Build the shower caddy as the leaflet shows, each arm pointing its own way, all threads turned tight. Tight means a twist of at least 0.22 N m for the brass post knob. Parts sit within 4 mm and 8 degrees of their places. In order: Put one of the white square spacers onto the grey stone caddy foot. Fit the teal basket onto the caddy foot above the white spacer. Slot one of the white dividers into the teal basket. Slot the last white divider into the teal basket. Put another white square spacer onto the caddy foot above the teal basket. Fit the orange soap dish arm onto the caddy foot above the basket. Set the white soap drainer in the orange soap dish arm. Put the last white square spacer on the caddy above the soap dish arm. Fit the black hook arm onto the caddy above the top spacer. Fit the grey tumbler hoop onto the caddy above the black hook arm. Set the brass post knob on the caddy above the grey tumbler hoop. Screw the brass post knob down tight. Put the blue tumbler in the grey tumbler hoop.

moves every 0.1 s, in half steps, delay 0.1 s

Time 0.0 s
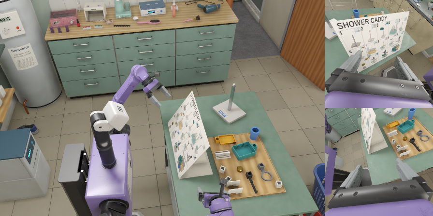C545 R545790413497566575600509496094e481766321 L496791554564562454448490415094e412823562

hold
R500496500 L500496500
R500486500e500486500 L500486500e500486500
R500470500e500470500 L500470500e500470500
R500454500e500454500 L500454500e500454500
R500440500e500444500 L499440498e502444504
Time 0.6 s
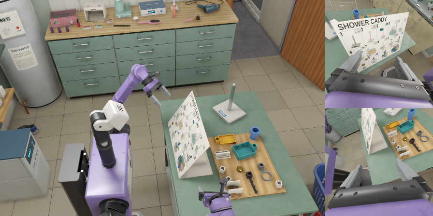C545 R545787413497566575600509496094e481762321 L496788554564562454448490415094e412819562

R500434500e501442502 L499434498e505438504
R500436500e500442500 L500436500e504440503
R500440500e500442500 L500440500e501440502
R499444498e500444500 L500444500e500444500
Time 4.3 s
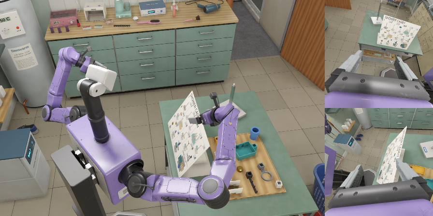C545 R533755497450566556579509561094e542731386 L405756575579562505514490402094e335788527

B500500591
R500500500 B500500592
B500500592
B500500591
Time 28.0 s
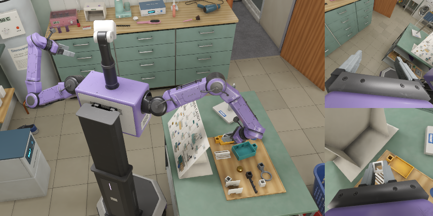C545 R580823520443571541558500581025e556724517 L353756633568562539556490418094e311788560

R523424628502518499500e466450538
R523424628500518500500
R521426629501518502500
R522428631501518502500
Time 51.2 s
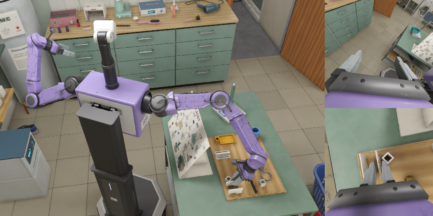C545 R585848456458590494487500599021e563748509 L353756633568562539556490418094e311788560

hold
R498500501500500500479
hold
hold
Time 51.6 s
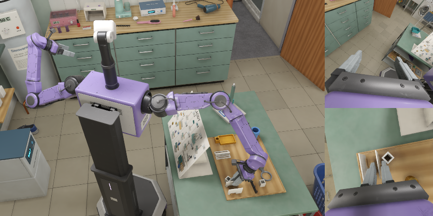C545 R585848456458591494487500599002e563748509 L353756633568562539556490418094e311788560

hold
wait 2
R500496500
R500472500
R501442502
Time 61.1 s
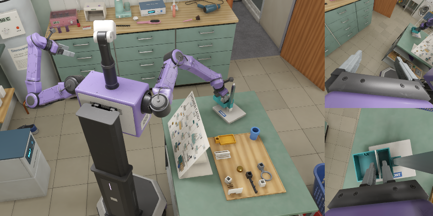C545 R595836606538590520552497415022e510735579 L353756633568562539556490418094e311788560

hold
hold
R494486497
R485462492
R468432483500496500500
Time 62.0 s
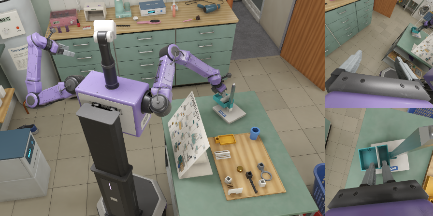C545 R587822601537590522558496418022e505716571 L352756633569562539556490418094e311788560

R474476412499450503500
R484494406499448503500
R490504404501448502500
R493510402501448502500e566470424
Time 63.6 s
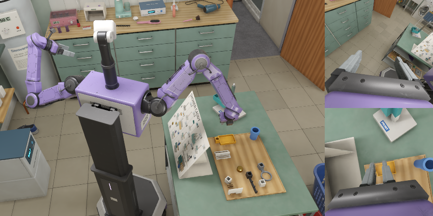C545 R583823537493590543598498519022e541707530 L353756633569562539556490418094e311788560

R500514394498448501500e541532467
R500514394498448501500e540536470
R502514393498450501500e539536471
R502514393500450500500e537538467
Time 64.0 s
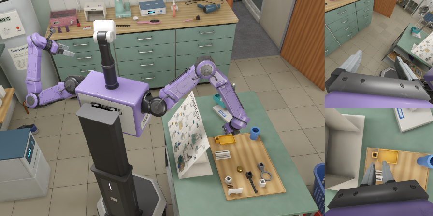C545 R583826519481590538588499547022e547712524 L353756633569562539556490418094e311787560

R502514393500450500500
R502514393500450500500
R502514393498448501500
R501514391498448501500
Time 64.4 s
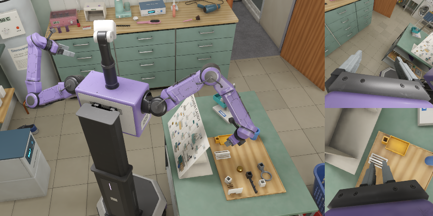C545 R583828502471590532571498570022e553718518 L353756633569562539556490418094e311787560

R501514391497448499500
R501512391497450499500
R504512392497450499500
R504512392498450501500
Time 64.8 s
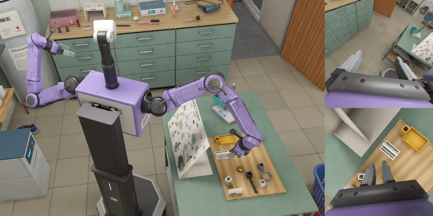C545 R583830484463591521548499588022e557725512 L353756633569562539556490418094e311787560

R506514391500448500500
R506514391500448500500
R506514391499448498500
R507514392497450499500
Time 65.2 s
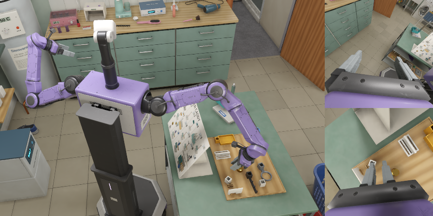C545 R584832466458590510520499598022e559731505 L353756633569562539556490418094e311787560

R505512398497452499500
R505510411497458499500
R504508430499468498500
R504506452499478498500
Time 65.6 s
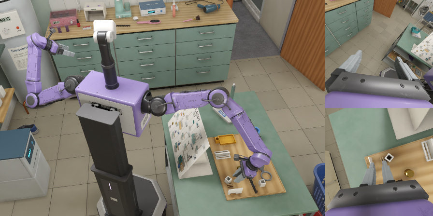C545 R585834450457590498494500600022e560737500 L353756633569562539556490418094e311787560

R502504474
hold
hold
hold
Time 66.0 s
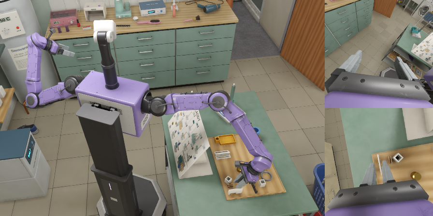C545 R585835445458591495487500599022e561738499 L353756633568562539556490418094e311787560

hold
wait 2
R498520501
R498542501
R497562499
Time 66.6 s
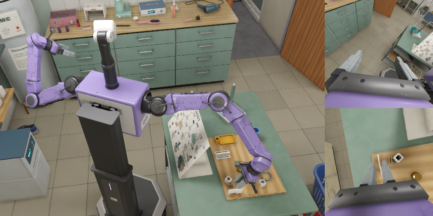C545 R585837445458591495487500599022e561740498 L353756633568562539556490418094e311787560

R500566500
R500558500
R500544500
R500524500500500500500
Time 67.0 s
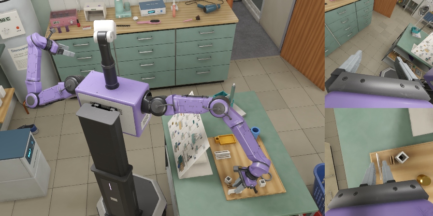C545 R585847445458591495487500599022e561746495 L353756633568562539556490418094e311787560

R500510500
hold
hold
R500500500500500500478
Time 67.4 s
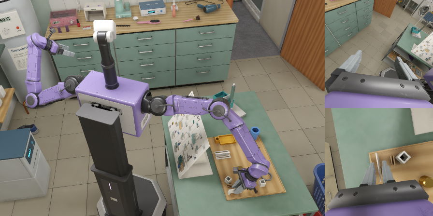C545 R585848445458591495487500599022e561747494 L353756633568562539556490418094e311787560

hold
hold
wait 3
R500496500
R500472500
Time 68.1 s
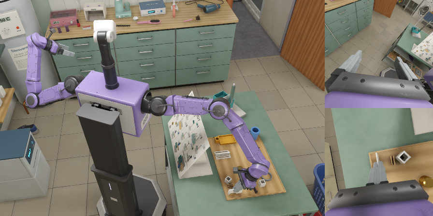C545 R585848445458591495487500599002e561746494 L353756633568562539556490418094e311787560

R501446506500502500500
R499430532500514500500
R495430564500528500500
R491444591501540502500
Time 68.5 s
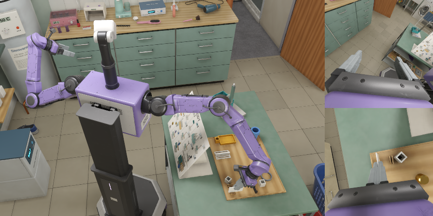C545 R585840447458591496491500600002e561739499 L353756633568562539556490418094e311787560

R490460605501546502500
R491476611501548502500
R492484613503550501500
R492486613503550501500
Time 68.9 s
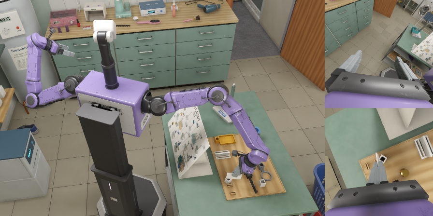C545 R584834464459591506516500599002e559731507 L353756633568562539556490418094e311787560

R493488615503552501500
R493488615501552502500
R493488615501552502500
R494486614502550499500
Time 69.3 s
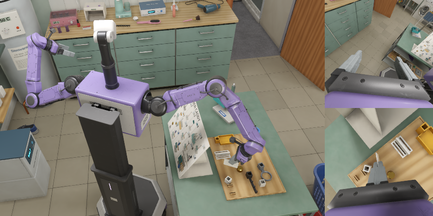C545 R583832482462591518543500590002e556724513 L353756633568562539556490418094e311787560

R494486614502550499500
R495486611502550499500e474462541
R495486611503550501500
R495486611503550501500
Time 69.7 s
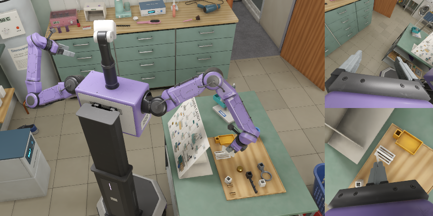C545 R582830501469591529567499574002e552717519 L353756633568562539556490418094e311787560

R495488611502550499500
R496486608502550499500
R496486608500550500500
R496486608500550500500
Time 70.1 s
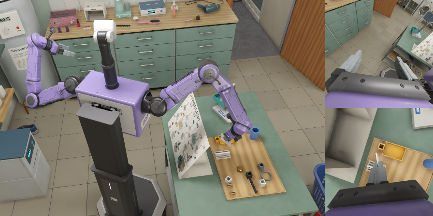C545 R581828519479591537585499552002e547711525 L353756633568562539556490418094e311787560

R496486608500550500500e460470539
R496488608502550499500e458472540
R496486608502550499500
R496486608502550499500
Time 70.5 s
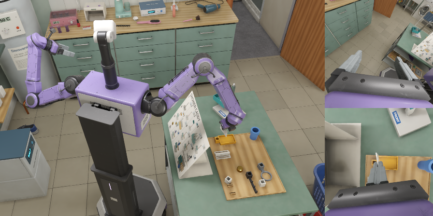C545 R581826537490591541597498526002e540707531 L353756633568562539556490418094e311788560

R496486608502550499500
R497486606500550500500
R497486606500550500500
R497486606500550500500e453486548
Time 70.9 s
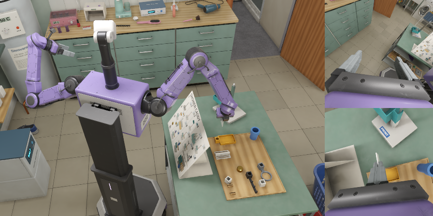C545 R580823555503591542600498498002e533703537 L353756633568562539556490418094e311788560

R497488606501550497500e450492551
R497488606501548497500e448496555
R497488606501548497500e446502556
R501488606500550500500e446510560
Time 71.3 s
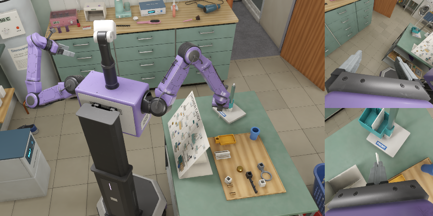C545 R580822572515591540595497470002e524702546 L353756633568562539556490418094e311788560

R505494604500550500500e445518567
R512498604500550500500e445532576
R518504603502550499500e441546585
R526510604502550499500
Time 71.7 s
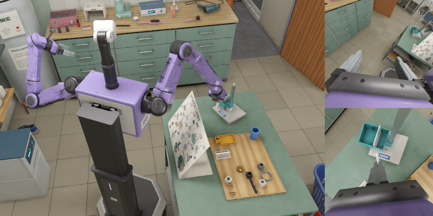C545 R581821589525591533583497444002e515706558 L353756633568562539556490418094e311787560

R532516603501550497500
R539524599499548498500
R544528592500544500500
R542528575500536500500
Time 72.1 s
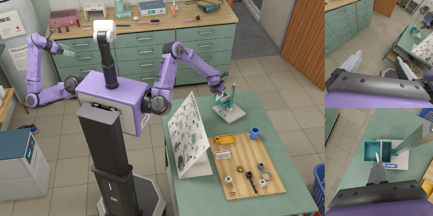C545 R586823605534591525565497424002e507721573 L353756633568562539556490418094e311787560

R535524554502528499500
R523514531
hold
R504500503
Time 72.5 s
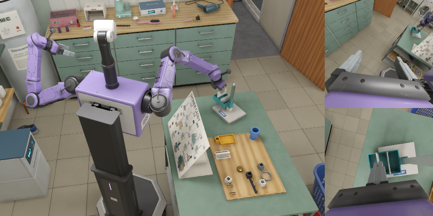C545 R591827614537591520553497415002e506730578 L353756633568562539556490418094e311787560

hold
hold
hold
hold
hold
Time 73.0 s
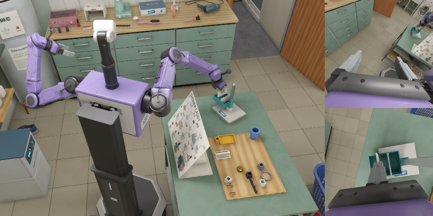C545 R592827615538590520552497415002e506731578 L353756633568562539556490418094e311787560

R502504499
R502510499498502501500
R502514499
R502514499
hold
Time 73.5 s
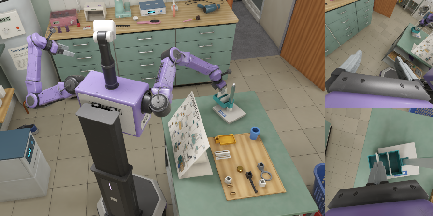C545 R592829614537591519552497415002e507732578 L353756633568562539556490418094e311787560

R500506500
hold
hold
R500504500
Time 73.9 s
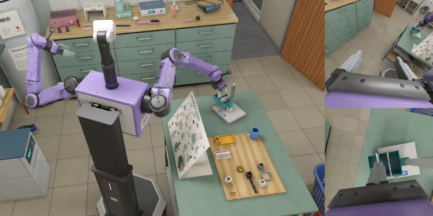C545 R592829614538591519552496414002e507732578 L353756633569562539556490418094e311787560

R500502500
R501502502
R499502503
hold
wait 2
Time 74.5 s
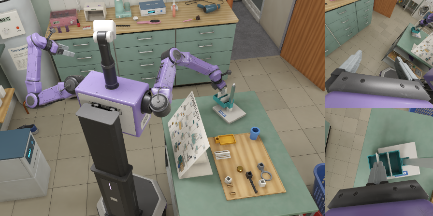C545 R592829615538591519552496414002e507732578 L353756633568562539556490418094e311787560

R504500498
R503500496
R503500494
hold
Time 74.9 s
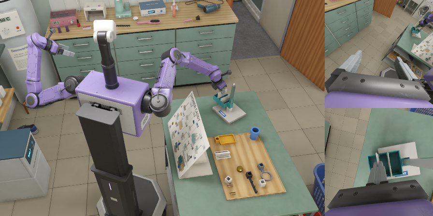C545 R592829615537591519552497415002e507732578 L353756633568562539556490418094e311787560

R503500496
R502500499
R500500500
hold
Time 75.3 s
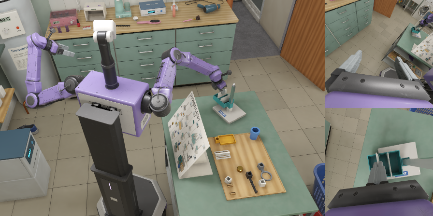C545 R592829615537591519552497415002e507732578 L353756633568562539556490418094e311787560

hold
R500502500
hold
hold
hold
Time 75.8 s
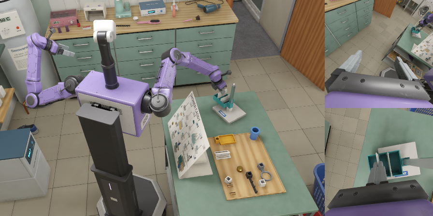C545 R592830615537591519552497415002e507732578 L353756633568562539556490418094e311787560

R501516497
R501532497
R501542497
R501538497e506526506
R502524499
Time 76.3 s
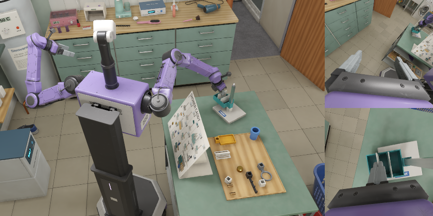C545 R592834614537591519552496415002e509735579 L353756633568562539556490418094e311787560

hold
hold
R499502498
hold
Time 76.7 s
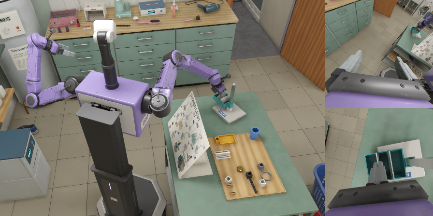C545 R592837614538591519552497415002e509737579 L353756633569562539556490418094e311788560

hold
R502500499500500500531
hold
hold
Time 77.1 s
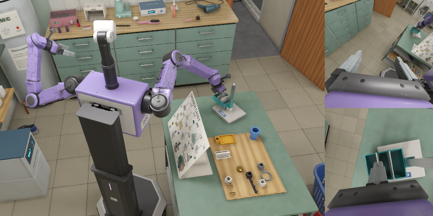C545 R592837614538591519552497415022e509737579 L353756633568562539556490418094e311788560

R500500500
hold
hold
R496492497
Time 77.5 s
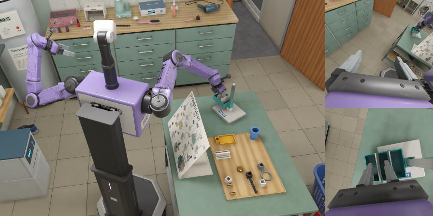C545 R592837614538591519552497415033e509737579 L353756633568562539556490418094e311788560

R487470493
R474442484500498500500
R459416470502494499500
R450406447502486499500
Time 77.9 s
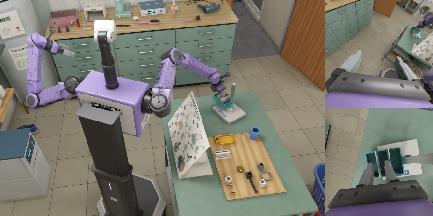C545 R589830612538590520553497415033e505730578 L353756633568562539556490418094e311788560

R449418421504472498500e483376434
R454442395503460496500
R465472378503454496500e563382388
R476496368504450498500e579408388
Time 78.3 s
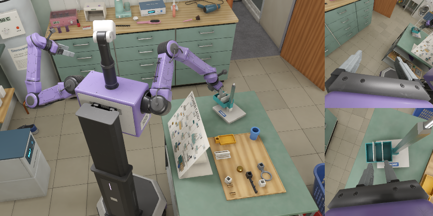C545 R581818598536589528567497426033e506709565 L352756633569562539556490418094e311788560

R483512362504450498500e579442406
R491520358505450497500e573470428
R495522358507450496500e574490438
R498524359507450496500e580502442
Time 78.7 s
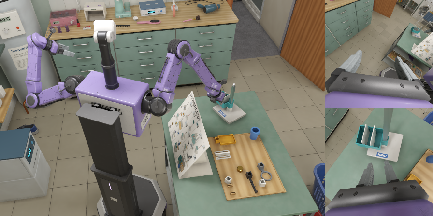C545 R579820575527588540585498447033e518702551 L353756633569562539556490418094e311787560

R500526358505450497500e585514439
R501528357506450499500e588522440
R501528357506450499500e589530437
R500528355506450499500e588538435
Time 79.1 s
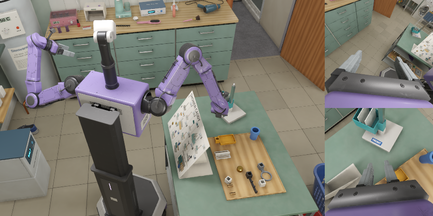C545 R580824552515585550596498473033e532704541 L353756633569562539556490418094e311788560

R500528355506452499500e584546433
R499528356505452502500e582554432
R498528354505452502500e576560430
R498528354505450502500e570564427
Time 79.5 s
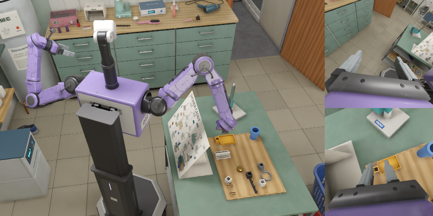C545 R580829528501583555600499501033e546712529 L353756633569562539556490418094e311787560

R498528352505452502500e564568423
R498528352505452502500e557572420
R498528352506452503500e550576419
R498528352506450503500
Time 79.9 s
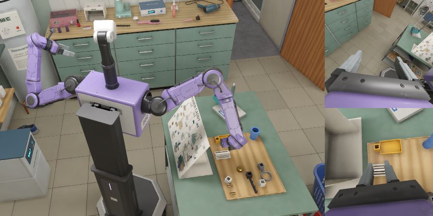C545 R579833504484581556596499528033e556724516 L353756633569562539556490418094e311787560

R498528352505450504500
R499526353504452503500
R498526359504454503500
R499524369504458503500
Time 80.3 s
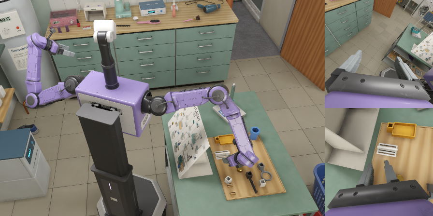C545 R579837480467579552585500553033e561738502 L353756633569562539556490418094e311787560

R499520394502466504500
R500514423501474502500
R503508458
R501504481
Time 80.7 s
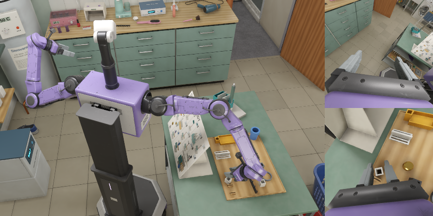C545 R579840465458578547574500567033e561748493 L353756633569562539556490418094e311787560

hold
R500500500500500500500
hold
hold
hold
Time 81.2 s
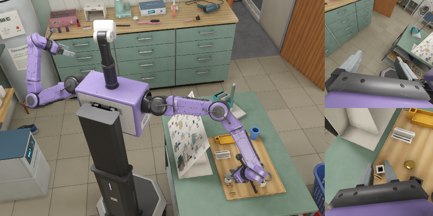C545 R579840464457578547574500567033e561748492 L353756633568562539556490418094e311787560

hold
R501520502500500500511
R500542500500498500500
R502562499
R502568499
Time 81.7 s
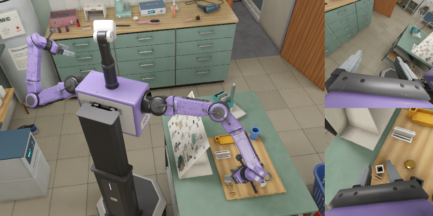C545 R579844464457577546573500568044e561752490 L353756633569562539556490418094e311787560

R502558499
R500544500499500498500
hold
R500510500
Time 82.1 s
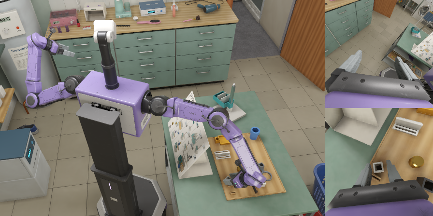C545 R579853464457577546573500568044e560757486 L353756633568562539556490418094e311787560

hold
R500504500
hold
hold
R502502499500500500460
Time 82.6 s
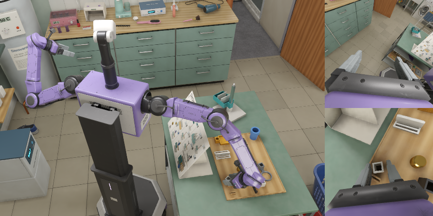C545 R579854464457578546573500568044e560757486 L352756633569562539556490418094e311787560

R502502499500500500460
R502502499500500500460
R500502500500500500490
R500502500500500500490
R500502500500500500490
R500488500
